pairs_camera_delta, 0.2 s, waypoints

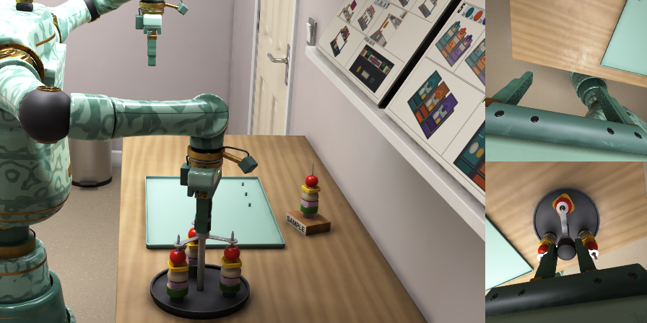R -74 116 1485, -5 94 34, -13 33 -94, 31. L -251 -290 2153, -6 94 34, 12 34 -93, 110. Base. Camera 771, 5 -94 -34

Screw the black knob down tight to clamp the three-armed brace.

R: position x=-1 y=-1 z=+2 rotation rx=-0.8 ry=+22.9 rz=+8.8 grip=-8 | L: position x=+0 y=+0 z=+1 | base forward=+0 left=+0 turn_left=+0.0
